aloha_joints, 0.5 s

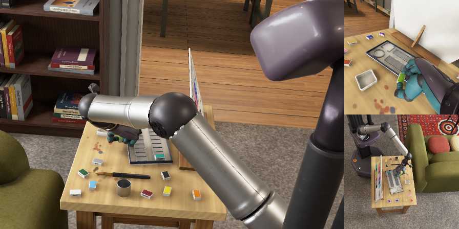R joints -31 56 -21 61 -26 68 134, 696 87 26, 35 -4 -94, -13 -99 0, 14, tips 18 26 107, 17 66 108, 7 43 65, -9 40 58, -21 40 53. Torso joints 546. Base. Camera -326 554 818, 72 -45 -52, -48 -87 9
[-0.540, 0.975, -0.367, 1.065, -0.457, 1.189, 2.332, 0.15, 0.018, 0.026, 0.107, 0.017, 0.066, 0.108, 0.007, 0.043, 0.065, -0.009, 0.040, 0.058, -0.021, 0.040, 0.053, 0.546, 0.000, 0.000, 0.000]

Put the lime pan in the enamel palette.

[-0.498, 0.841, -0.417, 1.343, -0.456, 1.130, 2.447, 0.00, 0.018, 0.033, 0.104, 0.018, 0.058, 0.105, 0.007, 0.044, 0.063, -0.010, 0.041, 0.057, -0.021, 0.040, 0.052, 0.546, 0.000, 0.000, 0.000]
